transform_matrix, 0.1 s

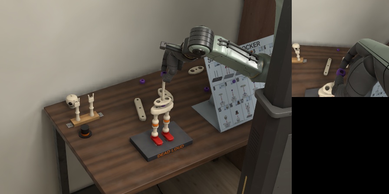R 230 301 297, 8 30 -95, 97 -25 0, 8, tips 22 36 129, 24 73 131, 8 54 76, -13 52 68. Base. Camera -1049 776 1216, 76 -25 -60, -28 -96 3
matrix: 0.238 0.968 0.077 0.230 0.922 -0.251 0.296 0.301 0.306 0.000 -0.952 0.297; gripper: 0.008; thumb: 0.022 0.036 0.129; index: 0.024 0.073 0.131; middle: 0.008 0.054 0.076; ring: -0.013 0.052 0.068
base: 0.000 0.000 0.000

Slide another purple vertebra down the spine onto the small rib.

matrix: 0.239 0.968 0.076 0.230 0.922 -0.250 0.295 0.301 0.305 0.000 -0.952 0.296; gripper: 0.005; thumb: 0.022 0.038 0.127; index: 0.024 0.071 0.130; middle: 0.008 0.054 0.077; ring: -0.013 0.051 0.069
